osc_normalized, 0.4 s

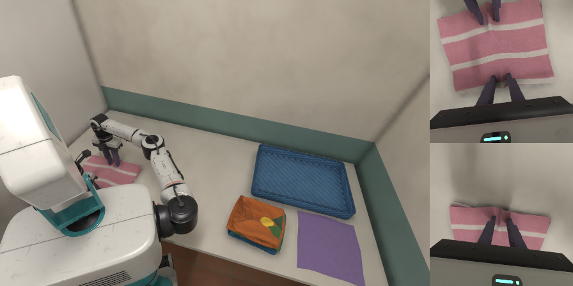R 569 10 19, -4 2 -100, -54 -84 1, 32. L 423 95 21, 18 -12 -98, -55 -84 0, 32. Base. Camera -267 -194 887, 67 -28 -69, -32 -94 7

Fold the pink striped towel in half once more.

[0.001, 0.001, 0.001, 0.006, 0.003, -0.026, 0.63, 0.004, 0.000, 0.001, 0.011, -0.001, -0.029, 0.64, 0.000, 0.000, 0.000]
